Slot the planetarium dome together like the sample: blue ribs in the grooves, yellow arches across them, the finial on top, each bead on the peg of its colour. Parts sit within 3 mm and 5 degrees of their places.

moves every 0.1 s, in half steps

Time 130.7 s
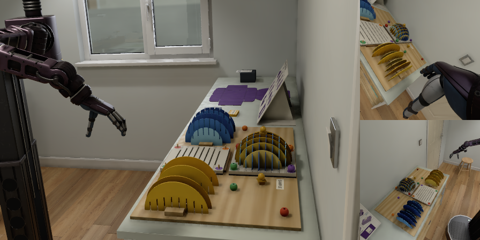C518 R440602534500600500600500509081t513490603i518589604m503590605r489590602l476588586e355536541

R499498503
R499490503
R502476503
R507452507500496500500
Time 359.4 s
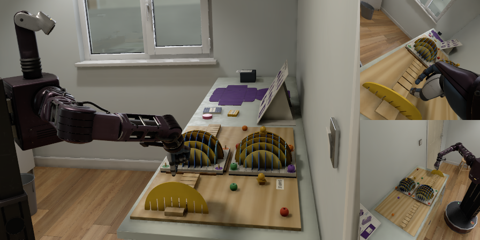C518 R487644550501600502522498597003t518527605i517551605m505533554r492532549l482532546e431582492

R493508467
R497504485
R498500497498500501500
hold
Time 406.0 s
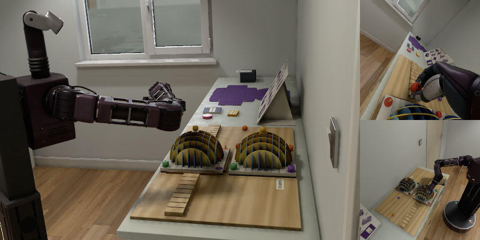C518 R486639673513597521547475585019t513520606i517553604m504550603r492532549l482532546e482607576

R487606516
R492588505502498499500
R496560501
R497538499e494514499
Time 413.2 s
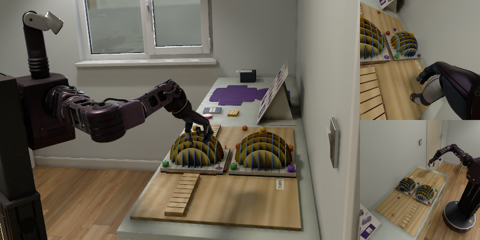C518 R506624565500600500594500534031t513518604i517561605m504561605r492532549l482532546e448584500

B507506500
B514512500
B522518500
B530523500
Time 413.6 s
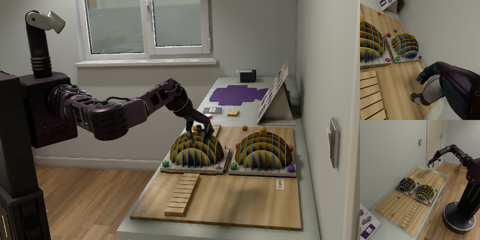C518 R507624571500600500594500534031t513518604i517561605m504561605r492532549l482532546e449584507

B536528499
B541533499
B545536499
B549539500
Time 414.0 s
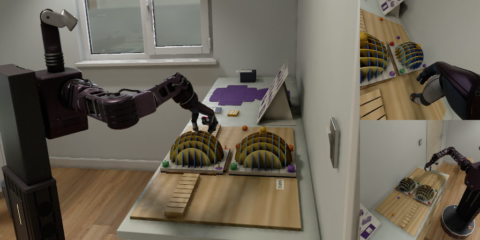C518 R512624593500600500594500534031t513518604i517561605m504561605r492532549l482532546e454584528

B553542500
B554543500
B554543499
B553542499
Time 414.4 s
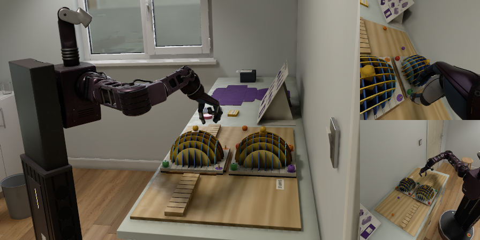C518 R519625622500600500594500534031t513518604i517561605m504561605r492532549l482532546e460584557

B551540499
B548538500
B544535500
B539531499
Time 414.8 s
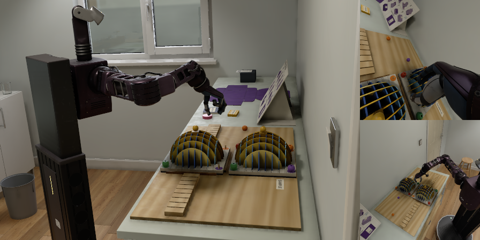C518 R526625648500600500594500533031t513518604i517561605m504561605r492532549l482532546e466584583

B533526499
B528522500
B520516500
B512510500
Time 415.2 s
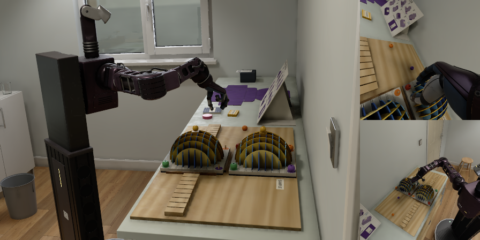C518 R529625664500600500594500533031t513518604i517561605m504561605r492532549l482532546e470584598

hold
hold
hold
hold
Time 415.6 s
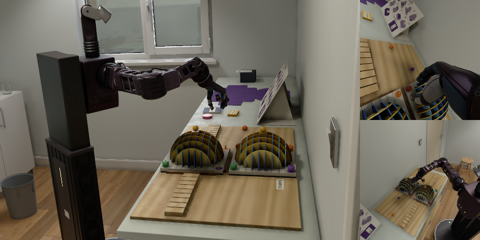C518 R529625664500600500594500533031t513518604i517561605m504561605r492532549l482532546e470584600

hold
hold
hold
hold
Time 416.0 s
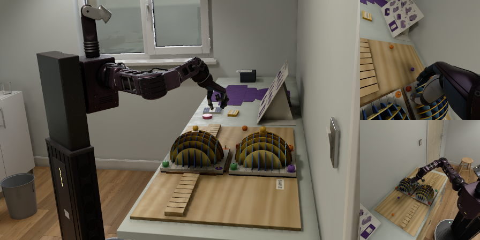C518 R529624665500600500594500533031t513518604i517561605m504561605r492532549l482532546e470584600

hold
hold
hold
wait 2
R514506507500508500500
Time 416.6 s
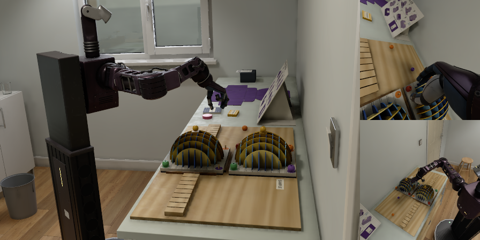C518 R529625665500600500595500533031t513518604i517561605m504561605r492532549l482532546e470584600

R533516514500516500500
R561530524500530500500
R583540532500542500500
R599548538499548498500
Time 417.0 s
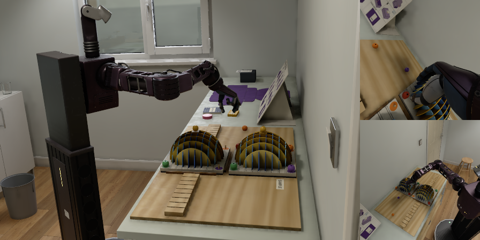C518 R544632670499600501600501509031t513518604i517561605m504561605r492532549l482532546e481588608

R606552541499552498500
R607552540499554498500
R604554539499554498500e570534614
R596564538499550498500e558526618
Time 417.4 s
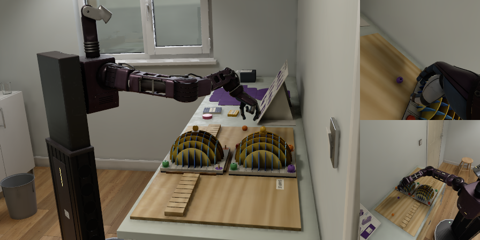C518 R567644677499600500596501471031t513518604i518561605m504561605r492532549l482532546e498596629

R586572533498544497500e542530616
R556576521498528497500e523534587
R527574509501514497500e512534554
R508556502501506497500
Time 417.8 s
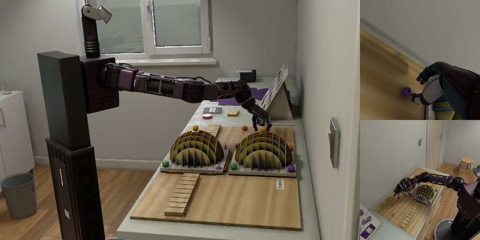C518 R578659681499600500589501454031t513518604i518561605m504561605r492532549l482532546e504603648

R500536500
hold
R497502499
hold
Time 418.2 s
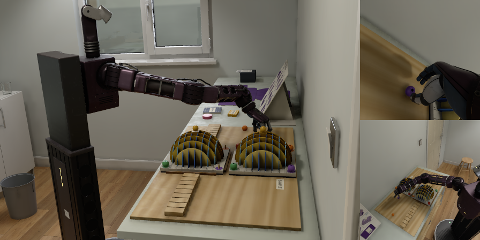C518 R578663681500600500589500454031t513518604i518561605m504561605r492532549l482532546e504605650

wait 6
R497498499
hold
R497498499
hold
hold
hold
hold
hold
R496508501
R497518502
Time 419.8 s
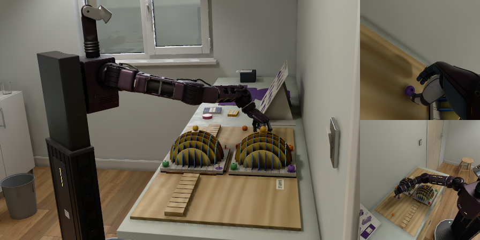C518 R578663681500600500589500454031t513518604i518561605m504561605r492532549l482532546e504605649

R497528502
R498530501
R498526501
R497518502
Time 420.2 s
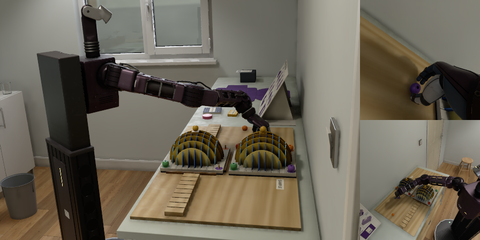C518 R578670681500600500589500454031t513518604i518561605m504561605r492532549l482532546e504608651

R497508499
R497502499
hold
hold
Rt500507500i500493500m500494500
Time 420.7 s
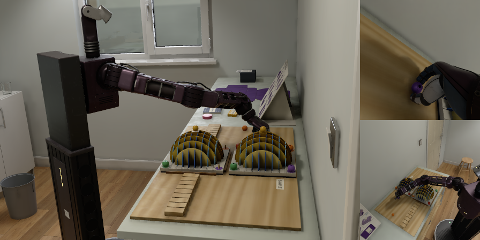C518 R578671681500600500589500454031t513518604i518561605m504561605r492532549l482532546e504609652

hold
hold
Ri500497500
Rt500505500i500496500m499496499
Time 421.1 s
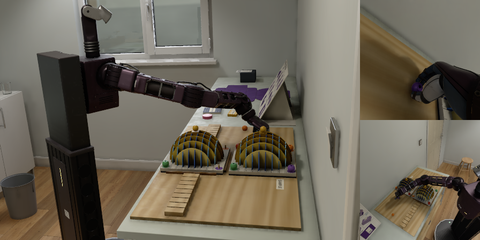C518 R578671681500600500589500454021t512522605i518556606m504556606r492532549l482532546e504609652

Rt500507499i500495499m499495498
Rt501508498i500494498m499494498
Rt501510498i500494498m500494498
Rt501511497i500495498m501495498
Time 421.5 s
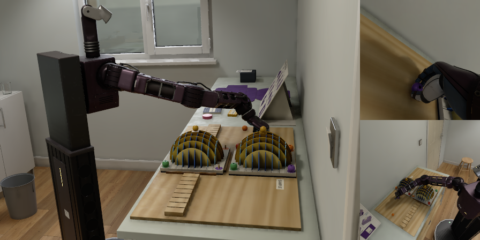C518 R578671681500600500589500454019t513523605i518554605m502554605r492532549l482532546e504609652

Rt501513496m502496498
hold
hold
R497480502
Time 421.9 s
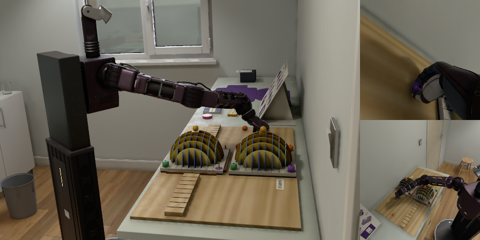C518 R578671681500600500589500454018t513524604i518555605m504555605r492532549l482532546e504609652

R496456501
R492422491500496500500
R481398479500490500500
R463396455500476500500
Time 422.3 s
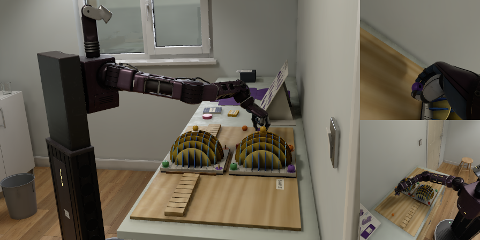C518 R575654678500600500591500459018t513524604i518555605m504555605r492532549l482532546e503602644

R445414433500462500500
R429442413500452500500
R421470401500444500500
R415490395501440502500
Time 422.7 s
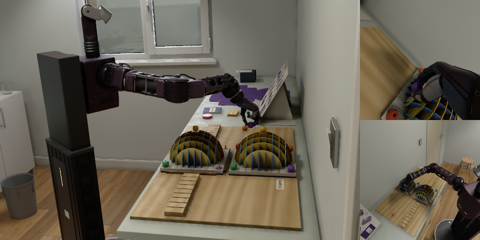C518 R560644659501600500600499494018t513524604i518555605m504555605r492532549l482532546e490593617

R415500395501440502500
R415502395501442502500e390452412
R416502397500442500500e393460431
R421504401500442500500e405470450
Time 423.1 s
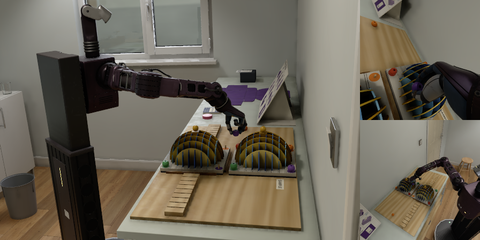C518 R542644638501600500593499536018t513524604i518555605m504555605r492532549l482532546e467583598

R424504402500446500500e413484461
R427512402500446500500e419516467
R427528407500446500500
R446550432501460502500
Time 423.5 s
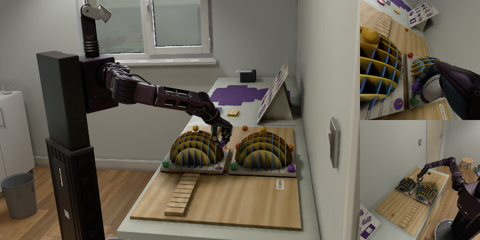C518 R527648617501600500573499568018t513524604i518555605m504555605r492532549l482532546e449585591

R470568462501478502500
R488562486500490500500
R496544498
R498522501
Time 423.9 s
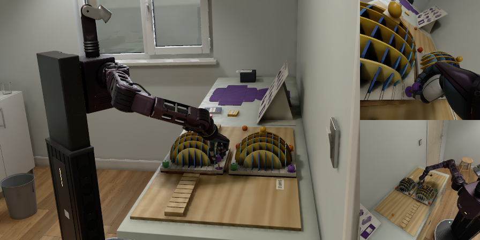C518 R524660614501600501568499573018t513524604i518555605m504555605r492532549l482532546e448591591

R499506503498500501500
hold
hold
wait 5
R502500503
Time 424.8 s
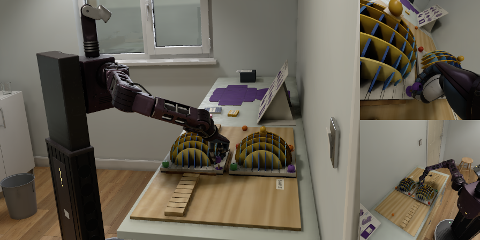C518 R524660614500600501568499573018t513524604i518555605m504555605r492532549l482532546e449591591

hold
R501500504
hold
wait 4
R501502502
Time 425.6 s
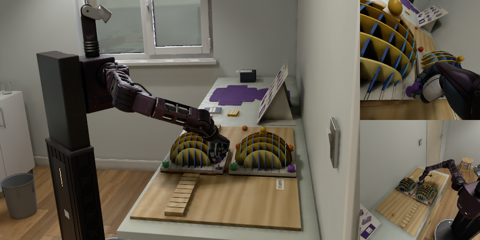C518 R524660614500600501568499573018t513524604i518555605m504555605r492532549l482532546e449592591

R501506502499500498500
R502508503
R502510503501500497500
R499510503
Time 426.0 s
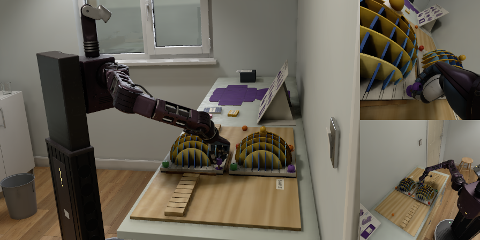C518 R525663614502600501568498573018t513524604i518555605m504555605r492532549l482532546e450592591

R499510503
R499510503
R499510503
R499510503
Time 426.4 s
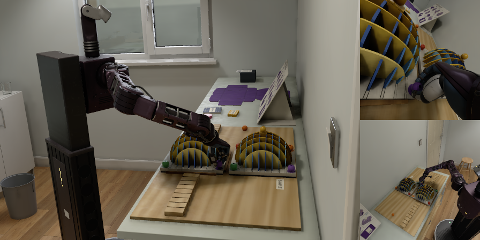C518 R525665614502600501568498573018t513524604i518555605m504555605r492532549l482532546e450594591

R499510503
R499510503
R501506502
hold
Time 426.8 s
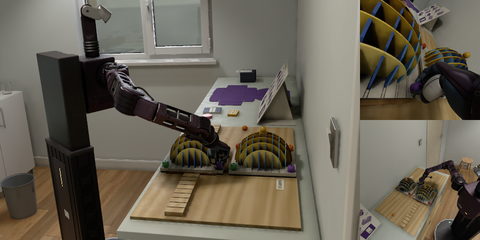C518 R525667614502600501568498573018t513524604i518555605m504555605r492532549l482532546e451595592

hold
Rt500491500i500507500m500507500
R499500503t499485499i500509499m500510499
Rt500485499i500509499
Rt500492500i500505500m500505500
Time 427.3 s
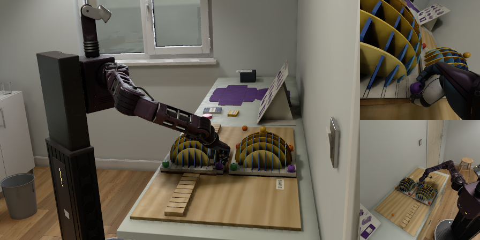C518 R525667614502600501568498573038t513513604i518562604m504564604r492532549l482532546e451595592

Rt500502501i500500501m500499501
Rt500506501i499497501m500497501
Rt500507500
Rt500504500
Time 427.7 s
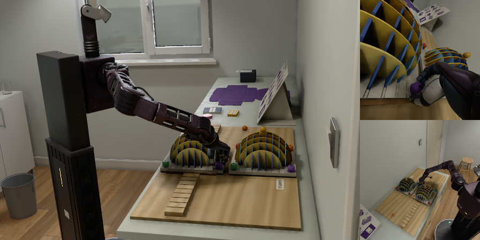C518 R525667614502600501568498573034t513515604i518562605m504562605r492532549l482532546e451595592

hold
Rm499499500
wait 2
R499482503
R501462504
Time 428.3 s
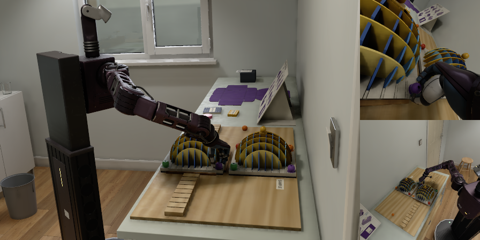C518 R525664614502600501568498573031t513517604i517561605m503561605r492532549l482532546e450594591

R505434518
R511418538498502501500
R523436571498504501500
R533462602500506500500
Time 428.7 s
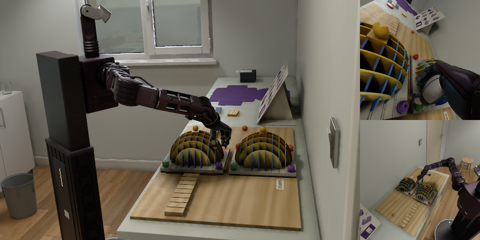C518 R529651625502600500570499572031t513517604i517561605m503561605r492532549l482532546e451587592

R539484618500508500500
R539494622500508500500
R539498622501508502500
R539498622501508502500
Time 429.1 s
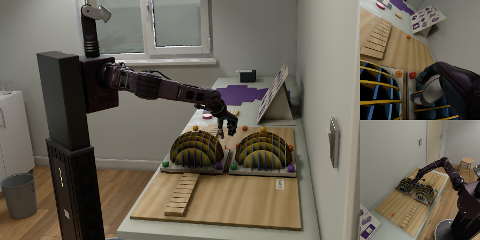C518 R538649650501600500573500568031t513517604i517561605m503561605r492532549l482532546e466584598

R538498621502508499500
R537498619502508499500
R540496620500508500500
R539496618500508500500
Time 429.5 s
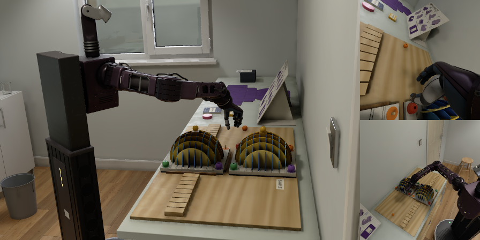C518 R547649676500600500577500564031t513517604i517561605m503561605r492532549l482532546e483590610

R539498618500508500500
R537498619499508498500e565524589
R536496617499508498500e561514597
R539494618502508499500e552512602
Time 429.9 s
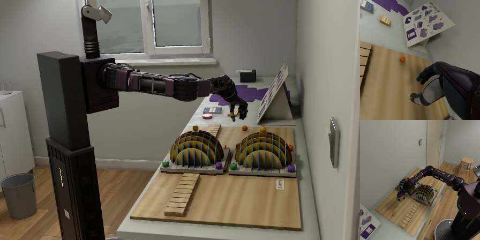C518 R555649701500600500581500559031t513517604i517561605m503561605r492532549l482532546e498595629

R539496618502508499500e543518610
R537502619500508500500e534518619
R534516611499506498500e525516620
R532530601499506498500
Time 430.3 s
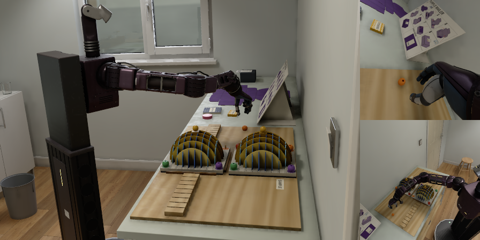C518 R564651725500600500584500555031t513517604i517561605m503561605r492532549l482532546e506599654

R521550570
R510562537
R503552508
R499534498
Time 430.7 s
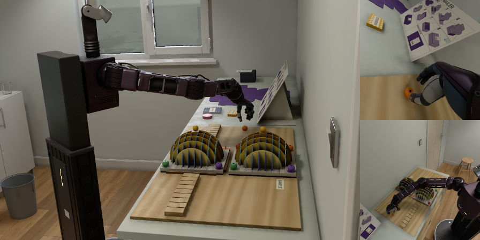C518 R567662733500600499584500554031t513517604i517561605m503561605r492532549l482532546e506605668

R497516499
hold
hold
hold
R496498498500502500500
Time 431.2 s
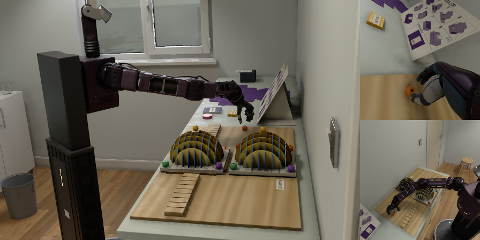C518 R567663733500600500584500554031t513517604i517561605m503561605r492532549l482532546e506606668

hold
hold
R498500501
hold
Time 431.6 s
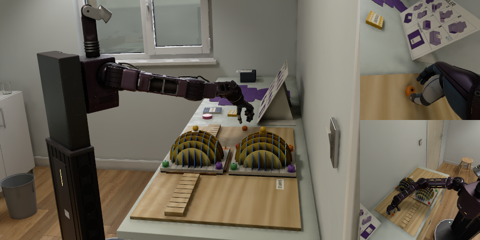C518 R567663733500600500585500553031t513517604i517561605m503561605r492532549l482532546e506606668

hold
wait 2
R496496498
hold
hold
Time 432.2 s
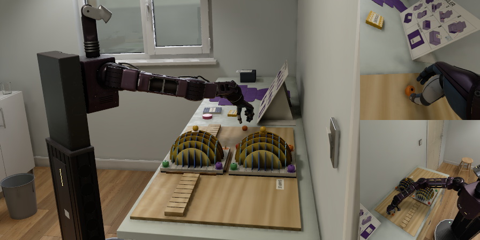C518 R566663732500600500585500553031t513517604i517561605m503561605r492532549l482532546e506606668

R496498501
hold
hold
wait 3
R497508499
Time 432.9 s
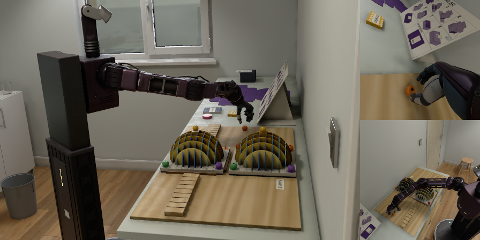C518 R566663732500600500585500553031t513517604i517561605m503561605r492532549l482532546e506606668

R496518501502498499500
R497526502
R498530501
R497526499
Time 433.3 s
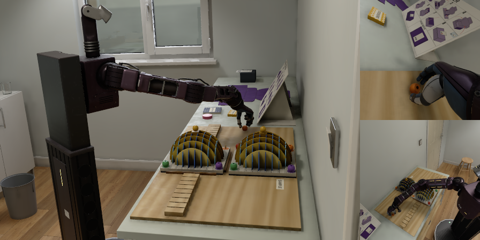C518 R566669732500600500584500554031t513517604i517561605m503561605r492532549l482532546e505609669

R497518499
hold
hold
hold
Rt500507500i500493500m500493500
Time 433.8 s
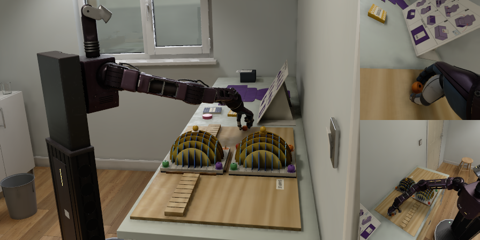C518 R566671732500600500584500554031t513517604i517561605m503561605r492532549l482532546e505610669

hold
R498500501
Ri500498500
Rt499505500i500498500m501498500
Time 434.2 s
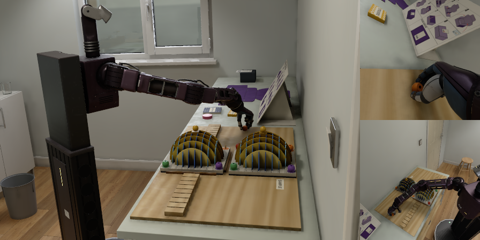C518 R566671732500600500584499554021t513522605i517555606m503555605r492532549l482532546e505610670

Rt499507499m501498499
Rt499509498i501497499m502497499
Rt499510498
Rt500511497m500495498
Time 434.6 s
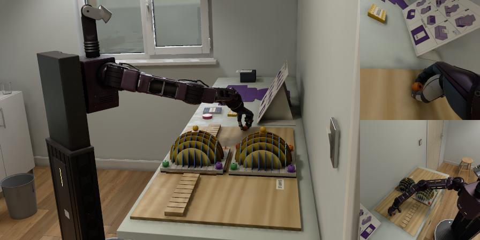C518 R566671732500600500584500554019t512524605i519555605m505556606r492532549l482532546e505610670

Rt501511497i500496499m499494498
hold
hold
R497482499
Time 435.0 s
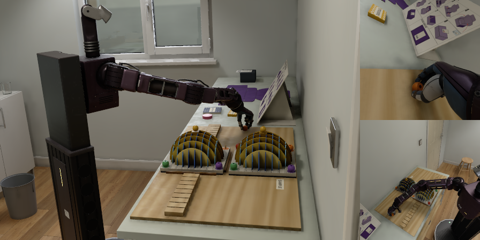C518 R566671732500600500584500554018t512524605i519555605m503556606r492532549l482532546e505610670

R495460496
R489432479500492500500
R478416455500480500500e509452422
R464430423500466500500
